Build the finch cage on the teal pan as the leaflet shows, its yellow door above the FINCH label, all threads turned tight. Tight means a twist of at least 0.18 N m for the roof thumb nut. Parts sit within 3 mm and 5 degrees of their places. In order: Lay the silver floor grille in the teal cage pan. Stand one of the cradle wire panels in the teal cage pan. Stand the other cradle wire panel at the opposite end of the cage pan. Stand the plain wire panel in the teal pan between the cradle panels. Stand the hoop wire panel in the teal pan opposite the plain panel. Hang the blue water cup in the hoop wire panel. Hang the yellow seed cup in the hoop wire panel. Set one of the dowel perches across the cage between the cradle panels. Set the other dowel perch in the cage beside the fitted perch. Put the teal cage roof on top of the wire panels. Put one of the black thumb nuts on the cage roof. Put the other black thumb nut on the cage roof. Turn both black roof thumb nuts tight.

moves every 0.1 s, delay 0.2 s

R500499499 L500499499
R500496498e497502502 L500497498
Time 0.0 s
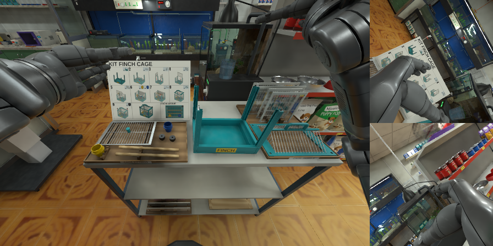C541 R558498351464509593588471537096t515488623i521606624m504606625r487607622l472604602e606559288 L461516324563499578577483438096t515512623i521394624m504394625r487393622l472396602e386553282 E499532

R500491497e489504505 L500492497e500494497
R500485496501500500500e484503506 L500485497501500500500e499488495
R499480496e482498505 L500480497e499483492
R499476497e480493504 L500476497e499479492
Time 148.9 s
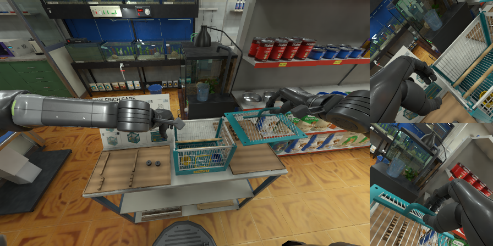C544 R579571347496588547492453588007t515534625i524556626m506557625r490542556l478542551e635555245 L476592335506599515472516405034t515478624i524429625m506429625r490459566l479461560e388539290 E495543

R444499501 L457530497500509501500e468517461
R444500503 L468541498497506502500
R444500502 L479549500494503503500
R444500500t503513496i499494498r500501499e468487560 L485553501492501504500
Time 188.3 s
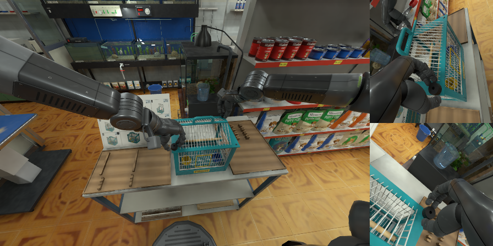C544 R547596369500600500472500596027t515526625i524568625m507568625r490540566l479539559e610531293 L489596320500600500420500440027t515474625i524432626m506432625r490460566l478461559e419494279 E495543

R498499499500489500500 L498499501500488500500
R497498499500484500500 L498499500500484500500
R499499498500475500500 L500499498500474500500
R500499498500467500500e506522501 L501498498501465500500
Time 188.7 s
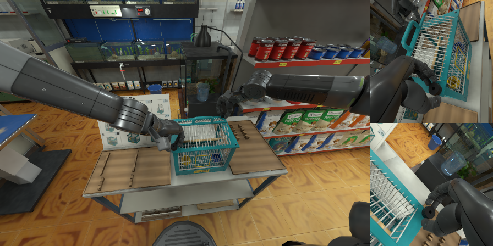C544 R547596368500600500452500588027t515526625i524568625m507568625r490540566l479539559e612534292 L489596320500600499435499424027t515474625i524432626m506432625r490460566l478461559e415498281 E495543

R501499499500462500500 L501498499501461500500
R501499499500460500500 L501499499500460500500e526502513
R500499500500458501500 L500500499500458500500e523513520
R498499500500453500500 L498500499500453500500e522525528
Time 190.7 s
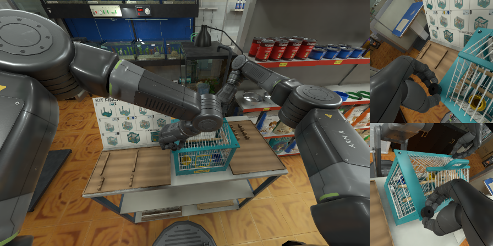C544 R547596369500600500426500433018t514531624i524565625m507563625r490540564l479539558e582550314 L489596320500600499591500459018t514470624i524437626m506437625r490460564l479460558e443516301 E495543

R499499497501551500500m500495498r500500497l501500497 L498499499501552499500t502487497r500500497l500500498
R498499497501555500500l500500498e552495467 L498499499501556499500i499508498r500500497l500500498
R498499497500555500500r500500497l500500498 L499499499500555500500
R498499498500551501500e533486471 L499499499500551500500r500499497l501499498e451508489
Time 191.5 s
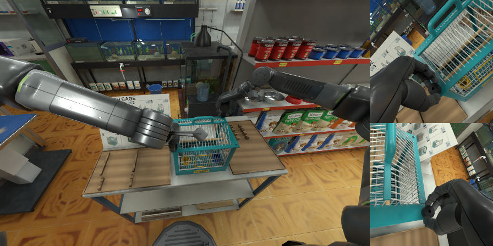C544 R548596369501600500425501567017t513531624i524564625m506563625r490541557l479540552e613542293 L489596320500600500466500406018t515470625i524437626m506437625r490459557l479459552e408519295 E495543

R497499498501537500500 L498499499499538500500r500499499l500499499e476508488
R498499498501535500500e496496503 L499499499500536500500
R498499498501533500500r500501499l500501499e495505507 L499499499501534500500
R498499499500533500500 L499499499501533499500t501486496r499498499
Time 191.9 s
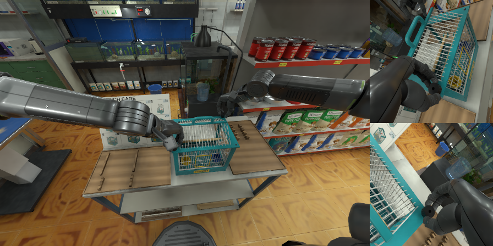C544 R547596368500600500463500593017t513531624i524564625m506563625r490541557l478541552e613536292 L489596320499600499427499432018t515470625i524437626m506437625r490458556l478458551e397523290 E495543

R498499499500533500500 L500499500500533499500e488532505
R498499499500534499500 L500499500500534500500e488548510
R497499499500534499500 L499499500500535500500e496552513
R498499500500539499500 L499499500501541500500e506553516
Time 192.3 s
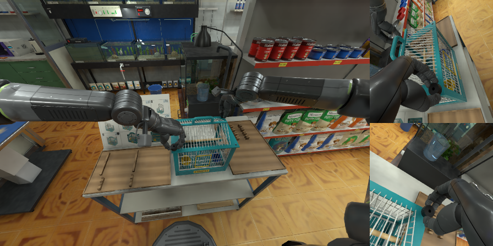C544 R547596368499600500516501599017t514531624i524564625m506563625r490542556l478542551e608535296 L489596320500600500402500479018t515470625i524437626m506438625r490457556l478458551e393535291 E495543

R498499500500547499500 L499499499501549500500
R498498499501552499500 L499500499500554500500
R498498499501554499500e454498526 L500499499500556500500t499487497m500504499
R499499500500556499500 L500499499500557500500
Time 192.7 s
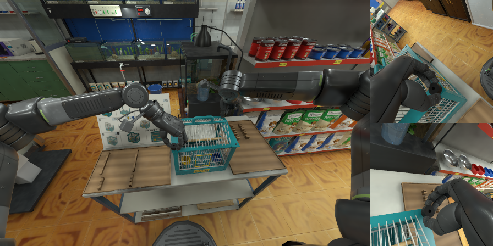C544 R547596368499600500568501574017t514531624i524564625m506563625r490542556l478542551e595533306 L489596321500600500408500538018t515470625i524437626m506437625r490457556l478458551e399551299 E495543

R499499499500556499500e453501520 L500499499500557501500e548499523
R500499499500555499500e453497515 L501500498500557501500e550494519
R500498499500555499500e454498512 L501500498501557501500e549490515
R500498499500551499500e461505510 L500499498501553500500e543479509
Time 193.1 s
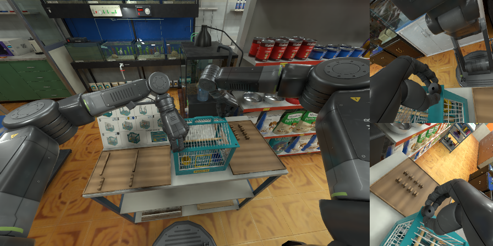C544 R547597368499600500600501503017t514531624i524564625m506562625r490542556l478542551e576532313 L489596320500600500465500594018t514469625i524437626m506437625r490457556l478458551e418553307 E495543

R500498499500545499500 L500499498500546501500e536467504
R500498499500530500500 L500499498500530501500e525472501
R500498498500512500500 L500499499500513501500
R500498498
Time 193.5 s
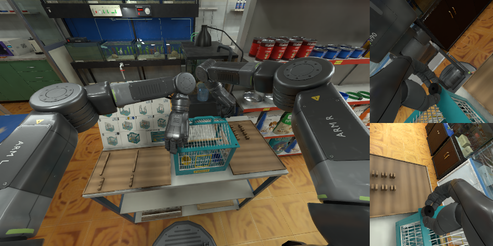C544 R547597368500600500583500444017t514531624i524564625m506562625r490542556l478542551e564536316 L489596320500600499528500596018t514470625i524437626m506437625r490457556l478458551e432543309 E495543

hold
Lt502487496
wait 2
R500498498 L499500498
hold
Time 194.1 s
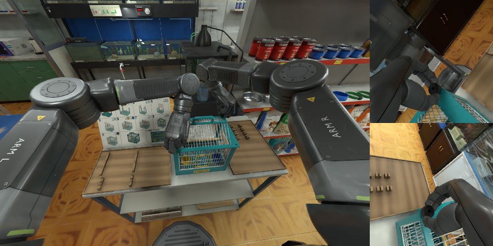C544 R547596368500600500582500442017t514531624i524564625m506562625r490542556l478542551e564536317 L489596320500600500530501595018t514470625i524437626m506437625r490457556l478458551e433542309 E495543

R501498499
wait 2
R500498499500499500500t502507498i499496499m500497499r500501500 L500500498501499500500t501491498i499505499m500503499
R500498499500498500500t500502500i500499500m500499500r500501500 L500500498501497500500t500498500i500501500m500501500
Rt500499500i500501500m500501500r500499500 Lt500501500i500499500m500499500
R500498498500497500500t500499500i500501500m500502500r500499500 L499500499500497499500t500501500i500498500m500498500
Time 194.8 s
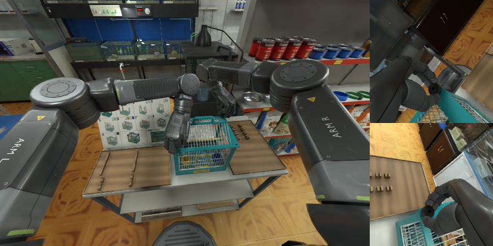C544 R547596368500600500582500443018t514531624i524565625m506562625r490542556l478542551e564536317 L489596320500600500529500596018t514470625i524437626m506437625r490457556l478458551e433542309 E495543

R500499499500486500500t500498500i500502500m500502500 L499500499500486499500t500501500i500497500m500497500
R500499499500472500500t500498500i500503500m500503500 L499499499500471500500t500502500i500497500m500497500e481500497
R499499498500459500500i500502500 L499499499500458500500t501504500i500496500m500497500r500501502l500501501
R499498498500451500500t500498500i500499500e526481488 L498499499500450500500t501503499r501504504l500500503e461497491
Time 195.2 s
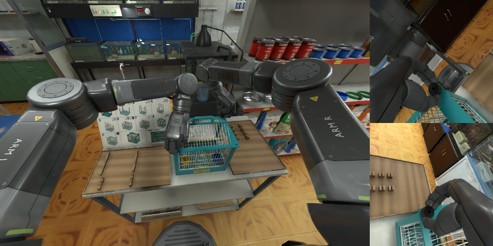C544 R547596368500600500590500456023t514528625i524566625m506565625r490542556l478542551e567533315 L489596320500600500514500599023t514472625i524435626m506435625r490457556l478458551e428542309 E495543

R499499498500448500500t500499500 L498499499500446499500t501501499i499499499r500501505l500501503
R499499498500447500500i500499500m500501500r500500501l500499501 L499498499500445499500r500501503l501502506e453494481
R499499498500447500500t501499500r500498503 L499498499500445499500r500499505
R500499498500447500500i500501500m500501500r500499506l501498505e541494479 L500499499500445500500t500499500l500500503e460483475
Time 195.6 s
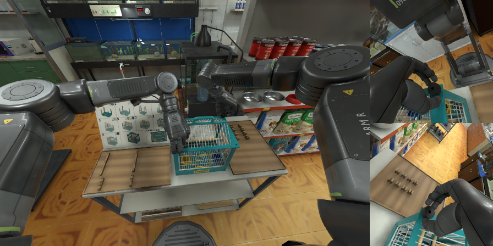C544 R547596368500600500594500534025t514526625i524566625m506567625r490542556l478542551e581526310 L489597320500600500437500578028t515475624i524432625m506432625r490459560l478460555e411541303 E495543

R501499498500447501500t501500500r500499504l501499503 L500499499501445500500l500500502
R501499498500448501500r500500503l501499506 L500498498501447500500r500500502e478464474
R501499499500454500500r500500502 L500498498501453499500
R501499500500461500500r500500502l500499504e527508482 L501498499500460499500r500501501e507450480
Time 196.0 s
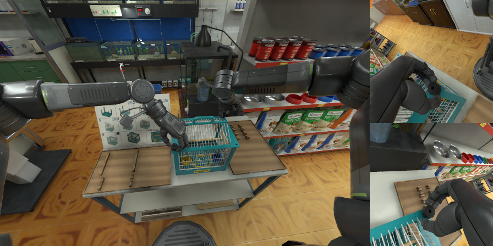C544 R547596368500600500551500586026t515526625i524567625m506568625r490540561l479540555e599526300 L489597320499600500402499519027t515474624i523432625m506432625r490459564l478460559e398531293 E495543

R501500500500466500500r500500502l500500502 L501499499500465499500r500501501
R500499499500475500500r500500502l500500501 L500499499500474499500
R500499499500484501500r500500502 L500498499500483499500
R499499499500490501500r500500502 L499499499500488500500e527469490
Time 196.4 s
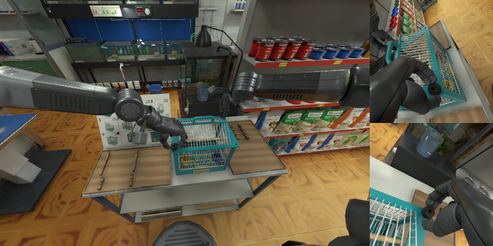C544 R547596369500600500495500600026t515526625i524567625m506568625r490540564l478539559e608530294 L489596320500600500408500460027t515474624i523432625m506432625r490460566l478461559e404509286 E495543

R499499499500491500500 L499499499500490500500
R499499499500490500500 L499499499500490500500
R500499499500490500500 L499499497500490501500e536472487
R500498499500490500500 L499499498500490501500
